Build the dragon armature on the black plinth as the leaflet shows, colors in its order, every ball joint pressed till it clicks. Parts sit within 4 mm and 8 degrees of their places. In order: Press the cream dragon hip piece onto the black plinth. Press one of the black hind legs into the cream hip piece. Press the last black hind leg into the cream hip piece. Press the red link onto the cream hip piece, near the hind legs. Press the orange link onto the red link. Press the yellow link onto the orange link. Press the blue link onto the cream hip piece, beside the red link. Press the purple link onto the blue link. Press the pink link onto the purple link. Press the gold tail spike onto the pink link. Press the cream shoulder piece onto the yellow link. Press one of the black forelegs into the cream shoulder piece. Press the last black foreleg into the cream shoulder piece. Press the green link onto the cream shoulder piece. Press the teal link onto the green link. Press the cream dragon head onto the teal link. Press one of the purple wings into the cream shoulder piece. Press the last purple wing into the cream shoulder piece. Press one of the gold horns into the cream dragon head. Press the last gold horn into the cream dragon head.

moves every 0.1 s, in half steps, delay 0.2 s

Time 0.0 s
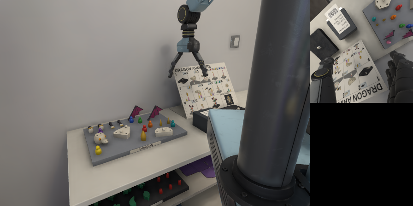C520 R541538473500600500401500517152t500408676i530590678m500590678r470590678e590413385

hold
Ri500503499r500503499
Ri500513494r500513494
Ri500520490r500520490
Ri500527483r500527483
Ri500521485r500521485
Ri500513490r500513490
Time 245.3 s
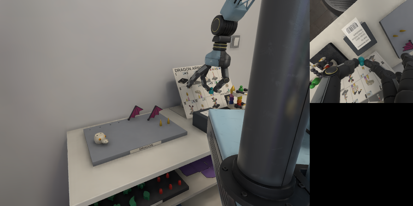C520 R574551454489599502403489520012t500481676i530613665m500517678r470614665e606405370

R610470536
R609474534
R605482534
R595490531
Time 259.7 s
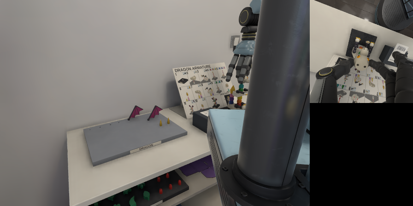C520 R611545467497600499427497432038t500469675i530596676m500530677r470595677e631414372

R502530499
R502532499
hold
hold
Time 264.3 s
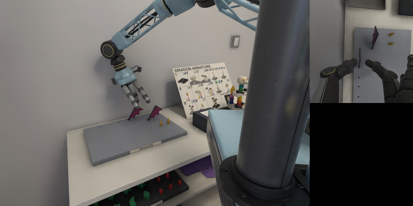C520 R469570461529595509546495411022t500476676i530624657m500521678r470624657e544455412

hold
hold
hold
R502520499
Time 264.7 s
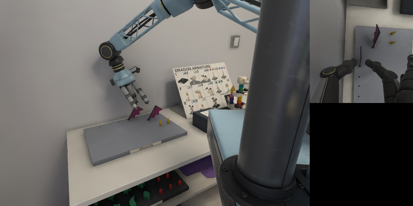C520 R468571461528595509546495411022t500476676i530625657m500521678r470624657e544455412

R501540497
R501552497
R500548500t500501500m500498500
R502540499t500505500m500495500
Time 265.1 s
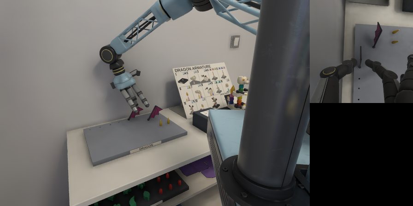C520 R468577461528595509546495411022t500476676i530625657m500521678r470624657e543458413

R500532500m500495500
R499518498t500505500m500495500
R499510498t500505500m500495500
Rt500505500m500495500
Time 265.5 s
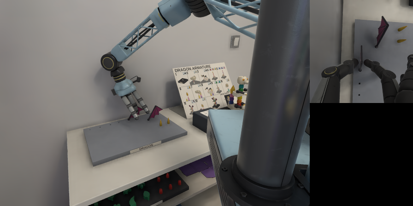C520 R468584461528595509546495411012t500480676i530625657m500516678r470624657e541461414

Rt500505500m500494500
Rt500505500m500494500
Rt500505500m500495500
Rt500503499i500500501m500494497r500500501
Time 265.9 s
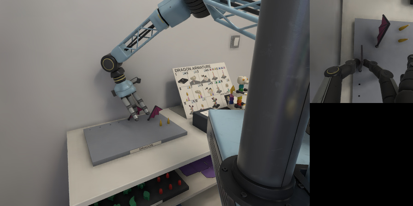C520 R468584461528595509546495411002t500486676i530625657m500510679r470624657e541461414

Rt500509495i500495504m500483491r500495504
Rt500516492i500493506m500474485r500493506
Rt500518491i500490508m500472484r500492506
R502496499i500493505r500492506
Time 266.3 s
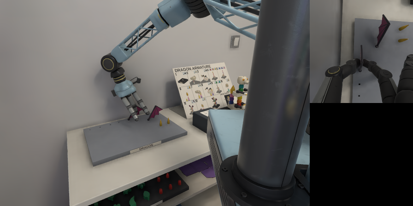C520 R468584461528595509546495411000t500487675i530618663m500508678r470620660e541461415

R502490499i500496503m500473485r500492506
R500484500i500499501r500492505
R500480500r500492505
R500478500i500500499r500492505
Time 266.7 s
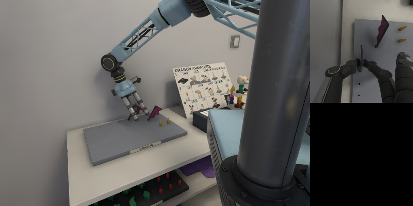C520 R468583461528595509546495411000t500487675i530608670m500508678r470611667e542460414

R502474499i500499500r500492505
R500478500i500498501r500492504
R500484500i500493504r500492504
hold
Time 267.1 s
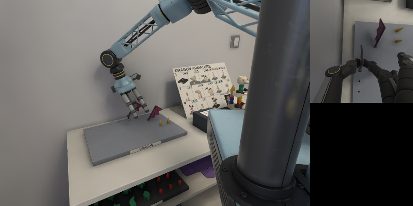C520 R468578461528596510546495411000t500488675i530607670m500508678r470601673e542458413

R503496501
Ri500497501r500498501
hold
Ri500497501
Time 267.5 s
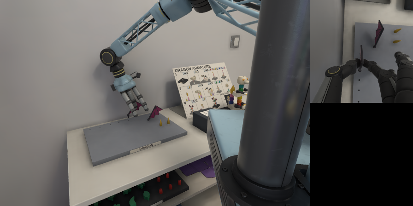C520 R468577461528595509546495411000t500488675i530600674m500508678r470596676e543457413

Ri500496502
R500500500
hold
hold
hold
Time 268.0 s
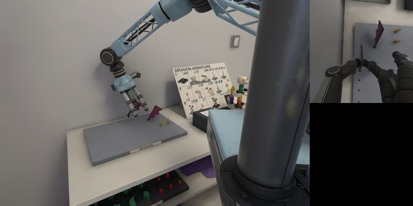C520 R468577461528595509546495411000t500488675i530595676m500508678r470595676e543457413

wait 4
R509482497500506500500e513492502
R523464492500514500500
R551446489500534500500
R574444483498552501500
R590448484498564501500
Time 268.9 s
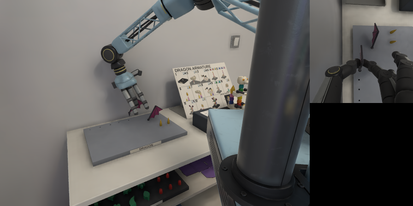C520 R473571460529595507536495407000t500488675i530595676m500508678r470595676e547453412

R596456484498568501500
R595462486497570499500
R593466489497570499500
R592470491497570499500
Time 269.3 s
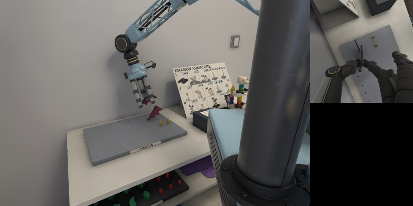C520 R491562456528596493492495400000t500488675i530595676m500508678r470595676e560442409

R590472490497570499500
R588474493498570501500
R587476493498570501500
R587478495498570501500
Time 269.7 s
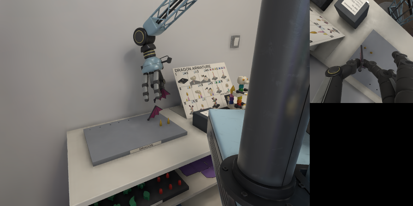C520 R509557455522596480446495416000t500488675i530595676m500508678r470595676e572433405

R586480498498568501500
R587480500498568501500
R587480500498568501500
R587480500498568501500
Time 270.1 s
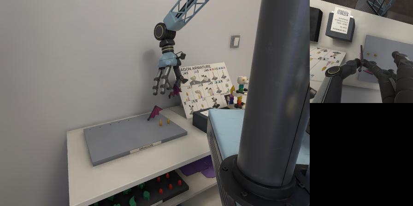C520 R526553454509596472413494451000t500488675i530595676m500508678r470595676e585426400

R585482500498568501500e560472465
R587484502498568501500
R590484503498568501500
R590484505499568503500
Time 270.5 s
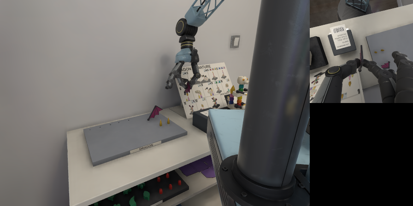C520 R543549455494595470400493497000t500488675i530595676m500508678r470595676e596420392

R591484507501568502500
R594486510500568500500
R595488512500568500500
R599488517500568500500
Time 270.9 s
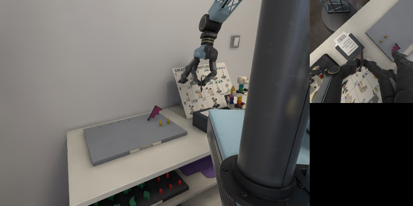C520 R561546457480595476410492543000t500488675i530595676m500508678r470595676e605414384

R603490517501566502500
R601496522501562502500
R591502524500556500500
R567510521500538500500
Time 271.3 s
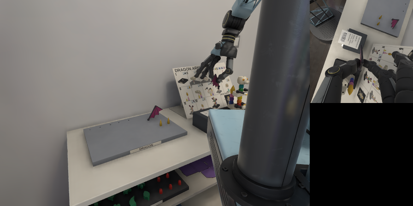C520 R581544461471595488440491579000t500488675i530595676m500508678r470595676e612411377

R541516515502522499500
R519514506
R507506502499504498500
hold
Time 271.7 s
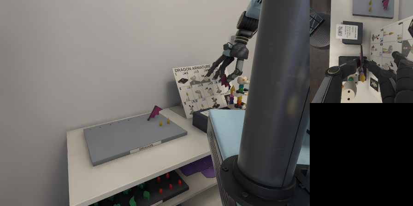C520 R590547465469595494456491589000t500488675i530595676m500508678r470595676e615411377

hold
hold
hold
hold
R513500502
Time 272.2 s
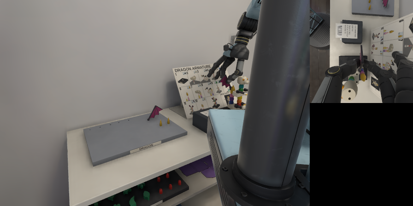C520 R591547465469595494457492590000t500488675i530595676m500508678r470595676e615411377

R526498502
R537498502
R534500501
R521510499
R508516499
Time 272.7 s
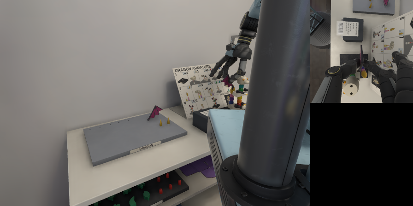C520 R596546465469595494457492590000t500488675i530595676m500508678r470595676e617412377

R500516500
R500512500
R500510500
R500508500
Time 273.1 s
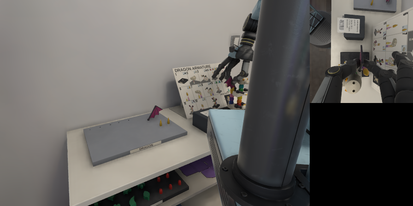C520 R597549465469595494457492590000t500488675i530595676m500508678r470595676e618413378

hold
R499502498
hold
hold
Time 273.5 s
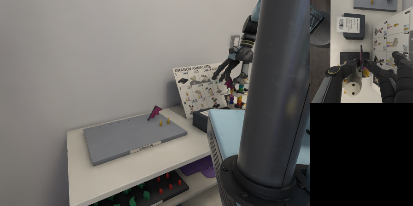C520 R597550465469595494457492590000t500488675i530595676m500508678r470595676e618414378

R500500500
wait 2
R500506500
R503512501
R503512501
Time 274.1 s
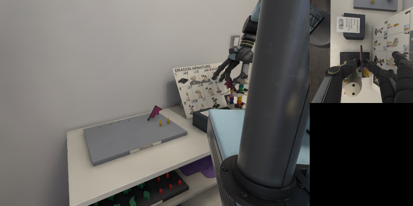C520 R597551465469595494457492590000t500488675i530595676m500508678r470595676e618414379

Rt500513494m500479490
R502502499t500504498m500493497
Rt500499500m500500501
Rm500501500
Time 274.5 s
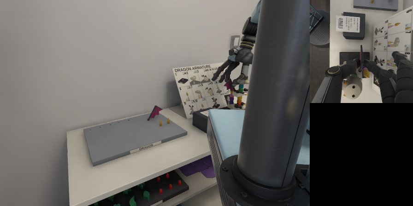C520 R598552465469595494457492590000t500487675i530595676m500509678r470595676e619414379

Rt500499500
R500502500t500499500m500500499
Rt500497500m500502499
Rt500492500i500510495m500508499r500510495
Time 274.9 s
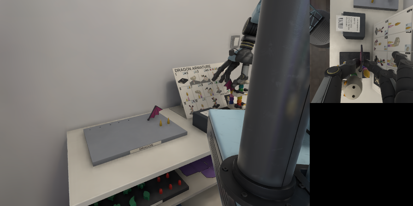C520 R598553465469595494457492590002t500485675i530595676m500511678r470595676e619415379

Rt500490500i500517491m500510500r500519489
Rt500493501i500522486r500520488
Rt500498501i500517487m500503501r500517488
Ri500510492r500512491
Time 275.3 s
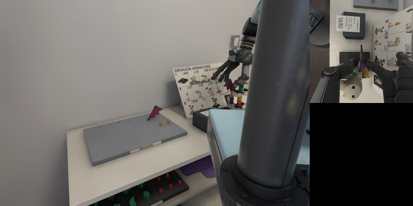C520 R598553465469595494457492590019t500477675i530611668m500520678r470612667e619415379

R500498500t500499500i500507494m500501500
R500484500t500499500i500505496r500504497
R497466499
R486450490r500501499
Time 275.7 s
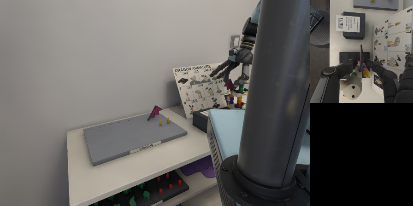C520 R598552465469595494457492590021t500476676i530623658m500521678r470624658e618414379

R469446477
R438464462501498497500
R412492452502498493500r500502498
R396514449501498491500
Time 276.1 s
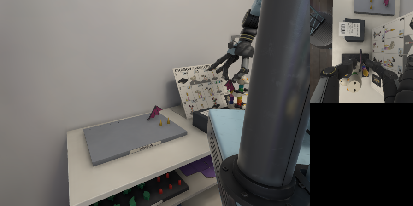C520 R592542461470595494456492590022t500476676i530625657m500521678r470623659e614408372

R393520454503500490500
R394522462504500492500
R390526468504500492500
R388528477503498490500
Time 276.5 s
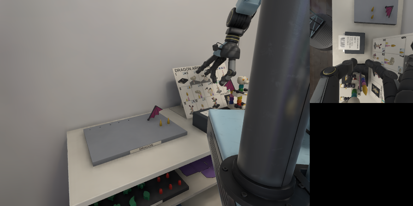C520 R571546451476597496456492589022t500476676i530625657m500521678r470623659e602403368

R389530483505498490500
R389532490505500490500
R386532495505500490500
R386532501503500490500
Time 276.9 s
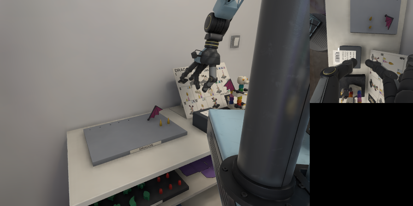C520 R549552447483599499455493589022t500476676i530625657m500521678r470623659e590404371

R386534507505498490500
R389536515505498490500
R391534521506500492500
R393534526504500492500
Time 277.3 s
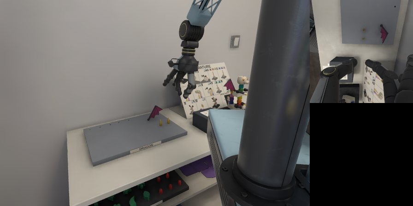C520 R526559448490599501453494588022t500476676i530625657m500521678r470623659e574408378

R397536531504500492500
R403534538504500492500
R414532538504500494500
R437524532505498496500
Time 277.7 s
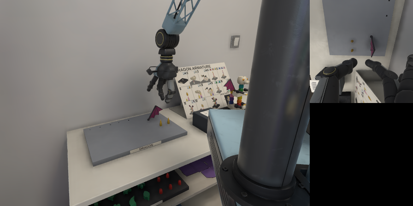C520 R505566454496600503453496588022t500476676i530625657m500521678r470623659e558417385

R461518522
R482508510502500499500
R495504504
R500500500
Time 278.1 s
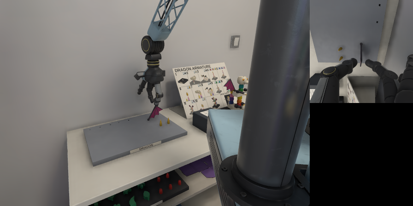C520 R496570459498600504453495588022t500476676i530625657m500521678r470623659e550423389

hold
hold
hold
R502520499
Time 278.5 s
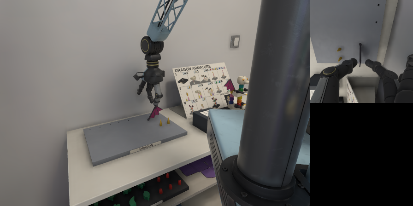C520 R495570459498600505453495588022t500476676i530625657m500521678r470623659e550423389

R501540497
R501554497
R500550500t500502500m500499500r500502498
R502540499t500506500m500495500
R500532500
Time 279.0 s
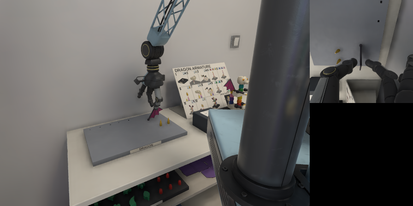C520 R496578459498600504453495588022t500476676i530625657m500521678r470623659e547427393

R500520500t500506500m500495500
R501510502t500506500m500495500
Rt500506500m500495500
Rt500506500m500495500
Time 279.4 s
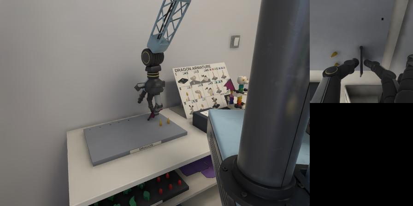C520 R495584459498600505453495588010t500482676i530625657m500516678r470622659e546430395

Rt500506500m500495500
Rt500501500m500498500
Rt500506497i500497502m500489495r500501499
Rt500513493i500494505m500479489r500497502
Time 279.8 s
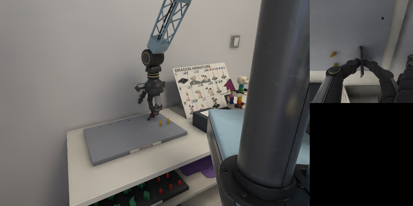C520 R496584459498600505453495588001t500488677i530625657m500512679r470622659e546430395

Rt500519490i500493506m500472484r500494505
Ri500492506m500473486r500493506
R500496500i500492506m500473486r500494504
R500492500i500492506r500495503
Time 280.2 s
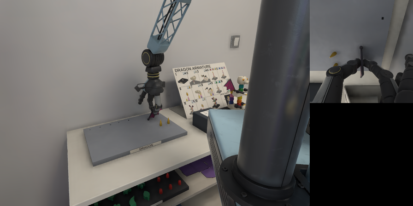C520 R496584459498600505453495588000t500489675i530618662m500510677r470615665e546430395

R500484500i500492505r500495503
R502480499i500492505r500493504
R502476499i500492505r500492504
R500474500i500492505r500493504
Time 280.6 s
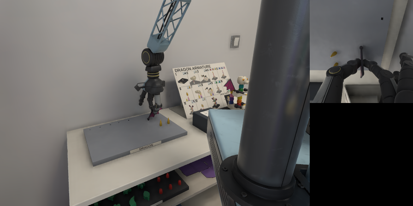C520 R496582459498600505453495588000t500489675i530608669m500510677r470608670e547429394

R500478500i500493504r500494503
R500484500i500496502r500494503
hold
Ri500498500r500496501
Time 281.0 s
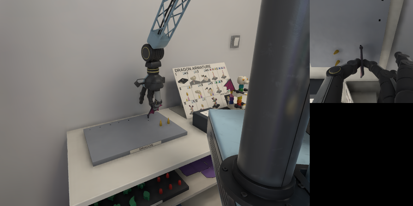C520 R496578459498600505453495588000t500489675i530599675m500510677r470599674e548426392

hold
Ri500497501
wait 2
R506478498
R513454495
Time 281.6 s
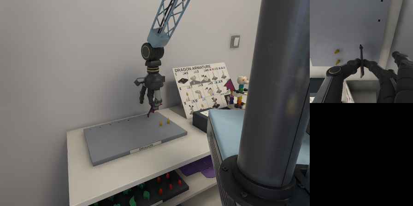C520 R496577459498600505453495588000t500489675i530595676m500510677r470594676e548426392

R534428488
R555418483
R574416483
R587420483499500498500
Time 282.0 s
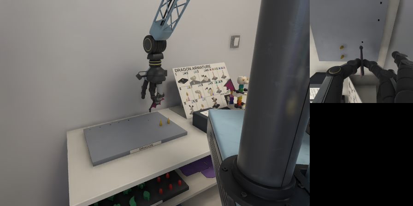C520 R502565457498600505453494588000t500489675i530595676m500510677r470594676e554418385

R595428486
R598432490
R603438492497502499500
R606442495
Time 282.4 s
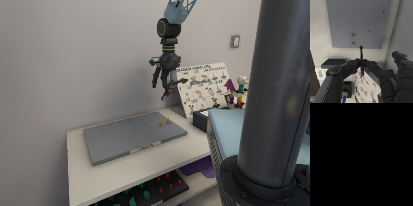C520 R520550455498600505453494588000t500489675i530595676m500510677r470594676e566407374

R608446499
R609448503499500498500
R610452506
R611456510499502496500
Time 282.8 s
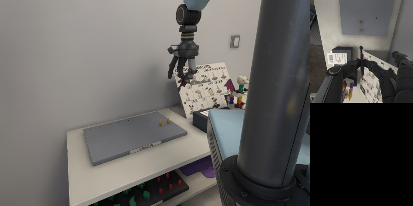C520 R541539455498600505453495588000t500489675i530595676m500510677r470594676e577401365

R611460517
R612464518
R614468524
R613472527499500498500
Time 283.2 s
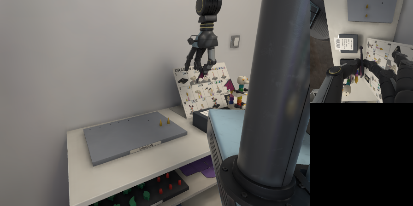C520 R564531458500600505454495589000t500489675i530595676m500510677r470594676e584398360

R611478534
R612484536
R614490541501502497500
R610496544
